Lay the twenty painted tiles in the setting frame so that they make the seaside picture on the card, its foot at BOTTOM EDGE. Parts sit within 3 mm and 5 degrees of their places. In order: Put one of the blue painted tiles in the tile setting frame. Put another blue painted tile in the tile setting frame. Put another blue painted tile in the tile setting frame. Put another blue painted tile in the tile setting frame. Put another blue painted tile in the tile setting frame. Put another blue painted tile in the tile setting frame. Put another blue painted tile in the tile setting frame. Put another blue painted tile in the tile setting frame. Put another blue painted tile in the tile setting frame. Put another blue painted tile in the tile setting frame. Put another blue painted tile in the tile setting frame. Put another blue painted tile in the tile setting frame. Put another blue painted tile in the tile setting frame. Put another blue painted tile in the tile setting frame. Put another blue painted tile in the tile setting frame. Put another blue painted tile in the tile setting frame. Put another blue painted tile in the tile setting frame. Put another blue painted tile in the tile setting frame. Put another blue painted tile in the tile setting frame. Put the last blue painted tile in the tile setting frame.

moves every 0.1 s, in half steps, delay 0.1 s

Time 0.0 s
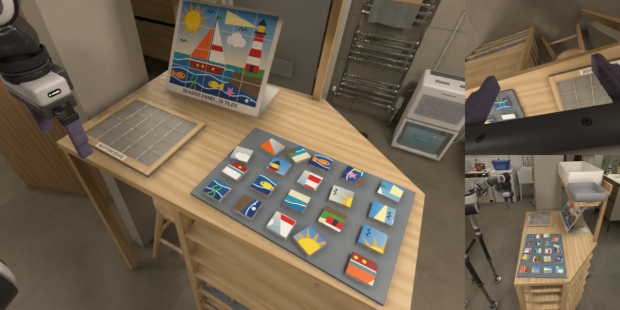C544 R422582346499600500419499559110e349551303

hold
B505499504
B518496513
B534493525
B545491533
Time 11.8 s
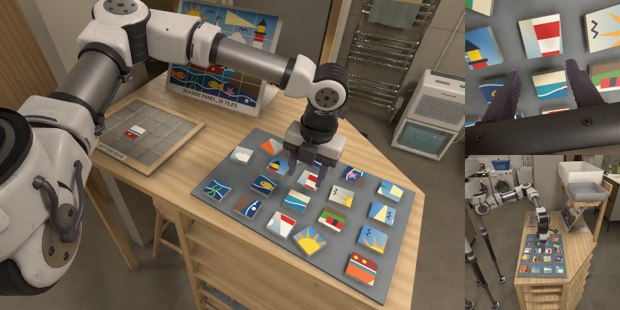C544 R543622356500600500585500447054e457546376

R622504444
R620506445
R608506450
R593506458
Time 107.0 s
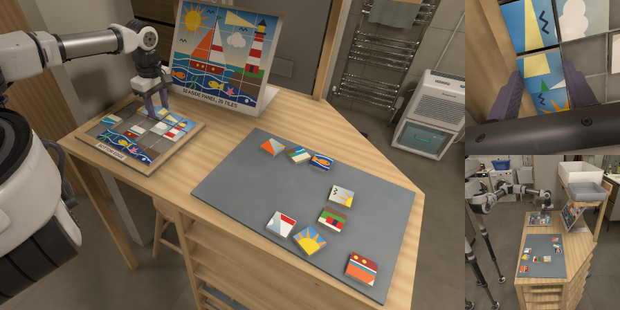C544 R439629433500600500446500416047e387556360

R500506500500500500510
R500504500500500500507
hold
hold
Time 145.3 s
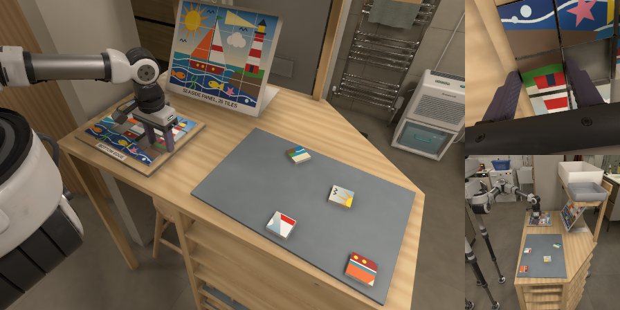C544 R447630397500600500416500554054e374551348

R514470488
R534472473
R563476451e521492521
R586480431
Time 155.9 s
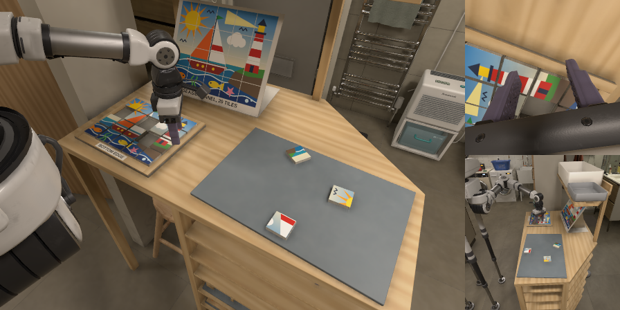C544 R465621395499600500492500400054e388541358

R615500446498570499500
R615500446498572499500
R617500446501572498500
R617500446501572498500
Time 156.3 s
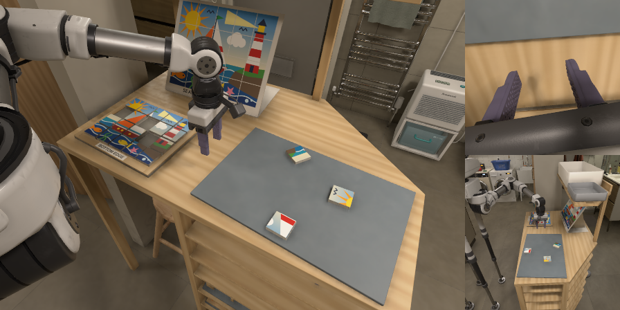C544 R488621384499600500445499416054e405543369

R617500446501570498500
R617502448500570500500
R615502448500572500500
R615504448500572500500
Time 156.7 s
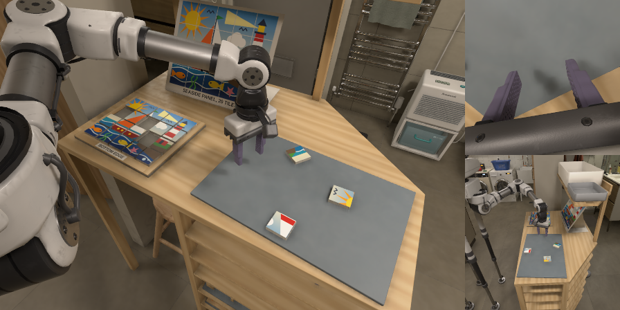C544 R512621374499600500412499452054e427546376

R617504446498572499500
R617504446498570499500
R617504446501572498500
R615506448501570498500
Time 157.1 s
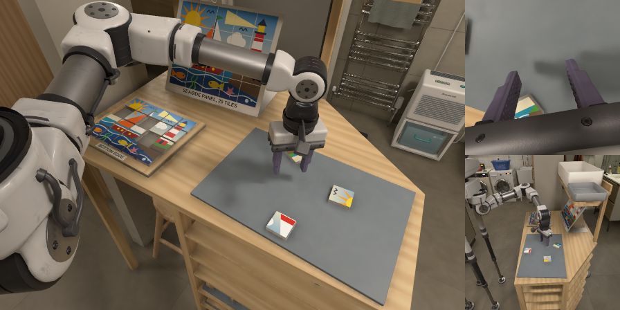C544 R535622363499600499400499500054e451549377

R603506452501564498500
R588508460501554498500
R561508473501538498500
R539510483500524500500
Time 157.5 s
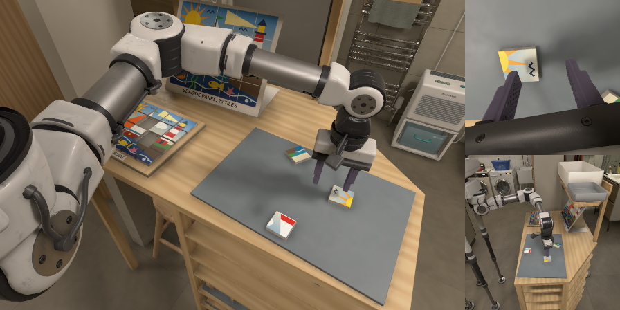C544 R555623354499600500409499542054e470552373

R517506493500512500500
hold
hold
R499500502
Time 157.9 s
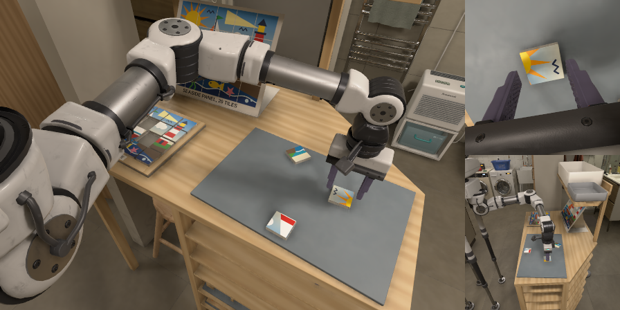C544 R558624353499600500413499548054e472553373

hold
R500506500
R499512502500498500500
R499520502
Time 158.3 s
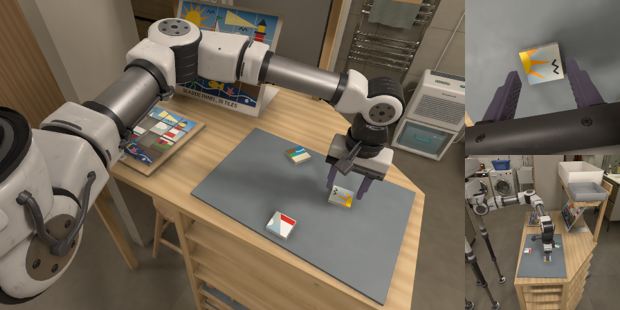C544 R558625353499600500412499548054e472554373

R499522502500498500500
R500520500
R500512500
R500506500
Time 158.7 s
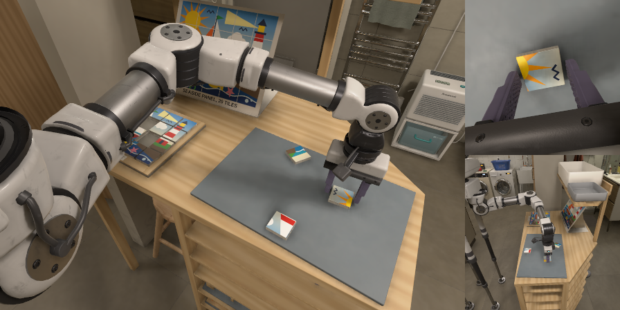C544 R558629353499600500412499547054e472556373

hold
R500500500500500500490
hold
hold
hold
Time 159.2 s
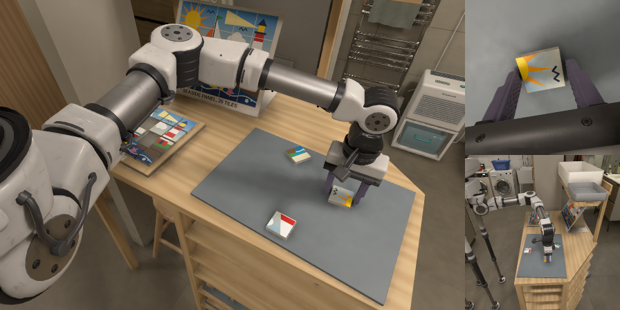C544 R558629353499600500412499547052e472556373

hold
R500500500500500500495
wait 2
R500486500
R497474501
R482472509500494500500
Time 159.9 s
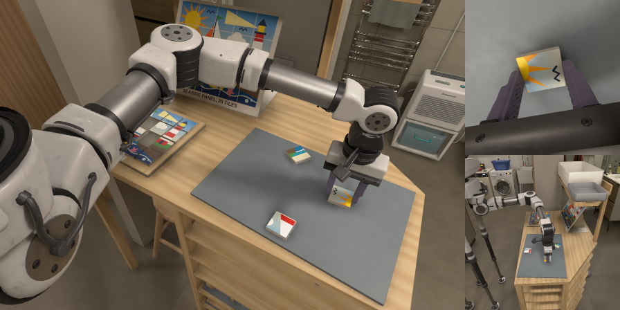C544 R558628353499600500412500547047e472554373

R460480521500488500500
R429486541500480500500
R403488556500472500500
R386492565500466500500e376494520
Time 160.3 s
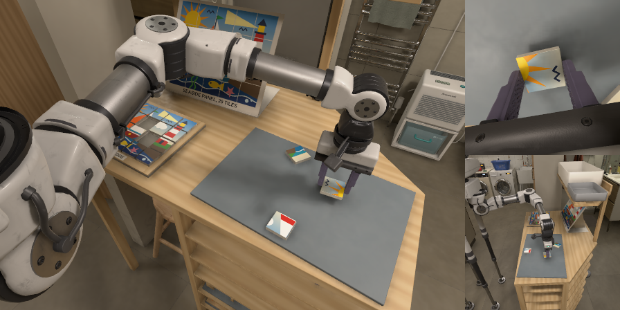C544 R548624359500600500408500538047e458551376

R381494568500466500500e371494512
R381496568499466502500
R381494568499466502500
R381496568499464502500
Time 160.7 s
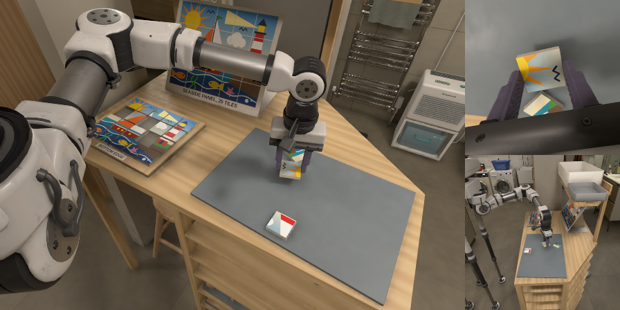C544 R525623372500600500401500515047e433550377

R380496570500464500500
R381498568500466500500
R381498568500466500500
R381498568499466502500
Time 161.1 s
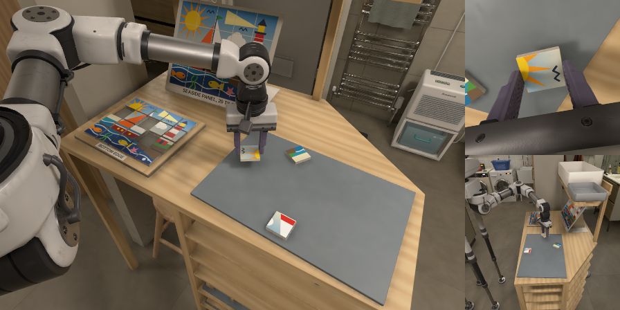C544 R501622385500600500400500491047e410548372

R381500568499464502500
R381500568499466502500
R380500570500466500500
R382500570502466501500
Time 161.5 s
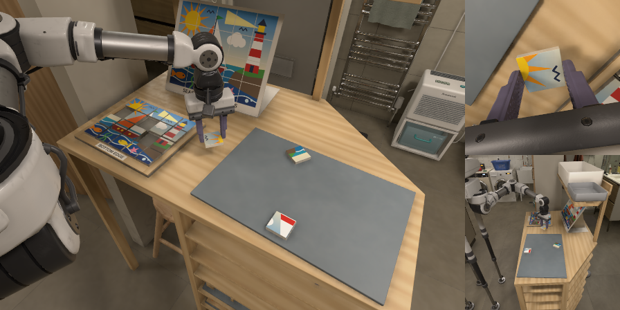C544 R476622399500600499405500468047e393547363

R382502570502464501500
R383502568502464501500
R381502568500466500500
R381504568499466502500
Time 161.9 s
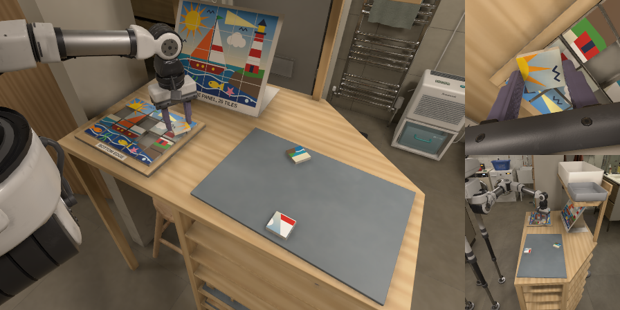C544 R453622412500600500416500445047e383548356

R380504570499466502500
R380506570502466501500
R383506568502466501500
R393506561502468501500
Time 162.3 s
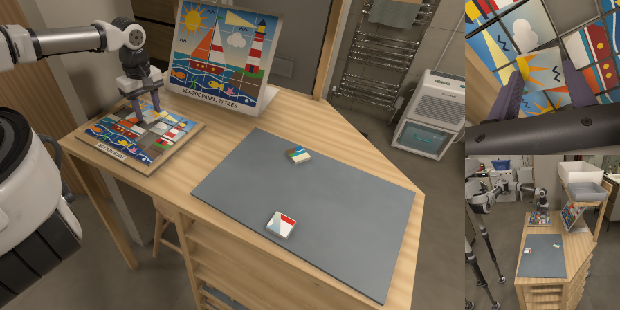C544 R428623426500600500431500427047e379550352

R411506552501472503500
R436508537501482503500
R461510524500490500500
R484508512500496500500
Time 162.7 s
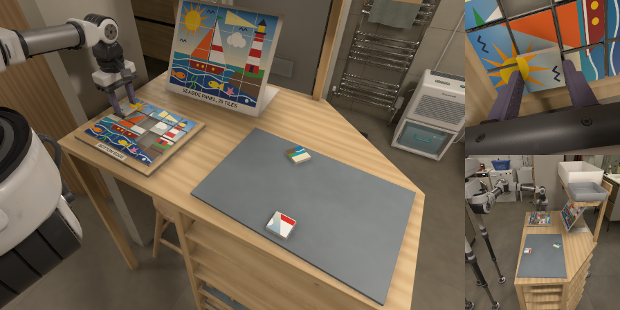C544 R412625435500600500445500417047e379552353

hold
hold
hold
hold
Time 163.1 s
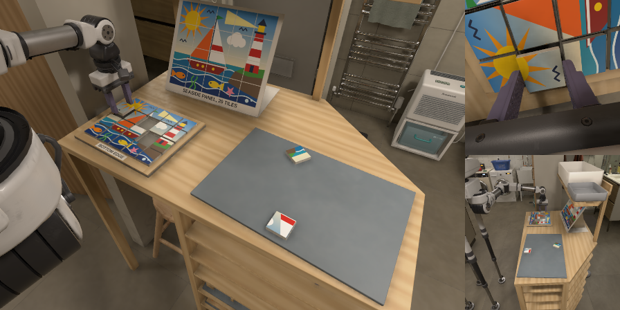C544 R411625436500600500446499416047e379553353

R498504499500498500500
R499510497
R499514497
R500514500
R500510500
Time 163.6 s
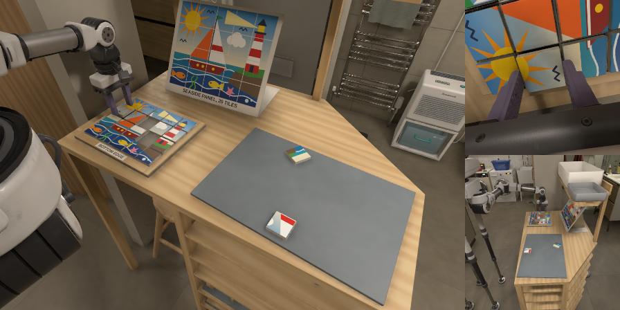C544 R410627436500600500446500416047e379554353

R500506500500500500510
R500504500500500500507
R500502500
hold
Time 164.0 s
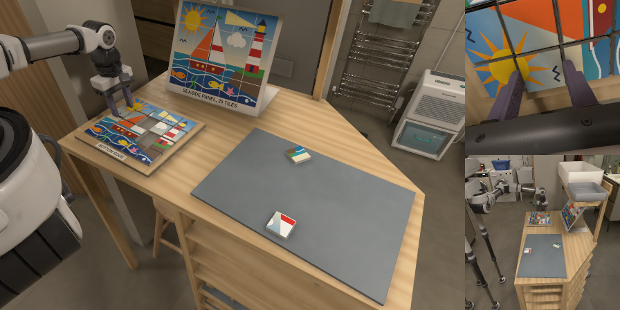C544 R410629436500600500446500416051e379554353

hold
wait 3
R500488500
R503476499
R517472493500502500500
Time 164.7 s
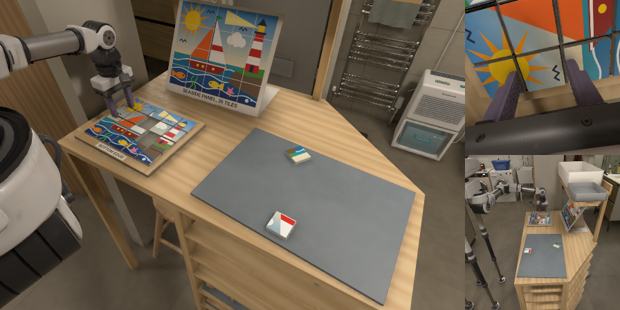C544 R411627436500600500446499416054e379553353

R541476483500506500500
R576482471500510500500
R604486461500514500500
R621490456500516500500
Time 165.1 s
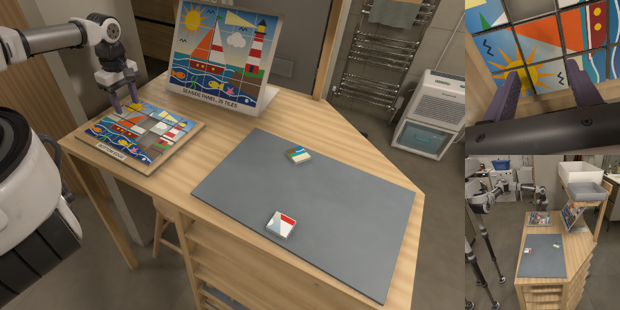C544 R421623432499600500442500418054e380550354

R623492454500516500500
R626494453499516497500
R624496451499516497500
R624496451500516500500
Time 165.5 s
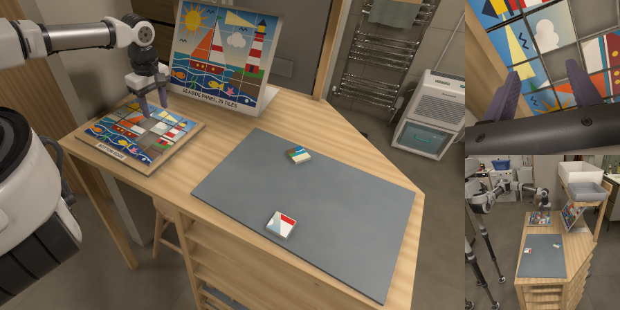C544 R446621423500600500434500425054e387548358

R624498452500516500500
R626498453500516500500
R626500453498516499500
R626500453498516499500
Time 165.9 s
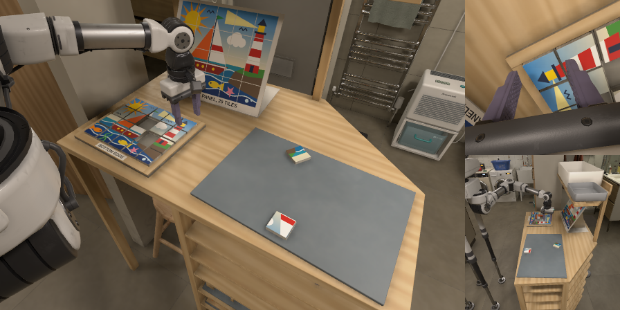C544 R471621413499600500426500433054e399547366

R624500451498516499500
R624502451500516500500
R624502452501516498500
R626504453501516498500
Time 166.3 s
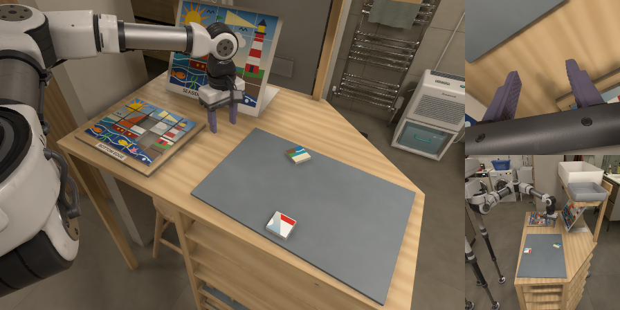C544 R496621404499600500419499442054e416547373

R626504453500516500500
R626504453500518500500
R621506454500516500500
R609506458501514498500
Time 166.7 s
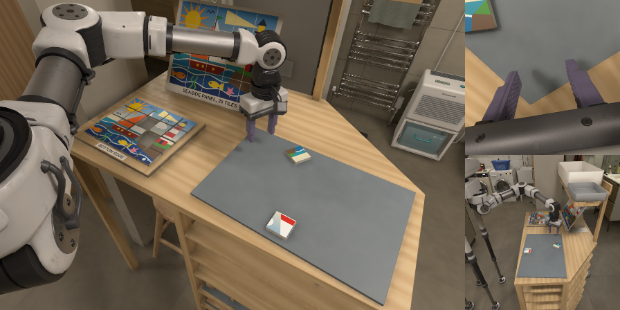C544 R521622394499600500412499452054e437549377

R595508464501512498500
R567510475501510498500
R543512484
R519508493500502500500
